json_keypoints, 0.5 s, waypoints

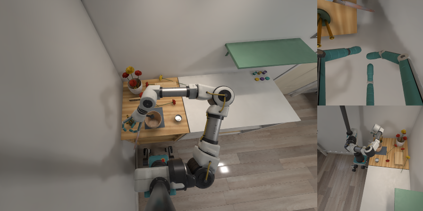R 314 169 1047, -33 51 -80, -80 30 52, 26, tips 0 -29 197, -1 -2 193, -23 14 198. Base. Camera 159 -9 1744, 42 -3 -91, -8 -100 0
{"arm": {"points": [353.3, 108.3, 1142.6, 332.8, 162.2, 1034.8, 295.5, 175.9, 1058.8], "thumb": [0.0, -29.3, 197.3], "index": [-1.1, -2.2, 193.5], "middle": [-23.3, 13.8, 197.6]}, "base": [0.0, 0.0, 0.000]}

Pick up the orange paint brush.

{"arm": {"points": [352.5, 122.5, 1126.6, 334.6, 177.1, 1018.7, 297.8, 191.6, 1041.9], "thumb": [0.0, -29.3, 198.7], "index": [0.1, 0.0, 195.8], "middle": [-24.8, 14.2, 198.6]}, "base": [-0.1, 0.0, 0.000]}
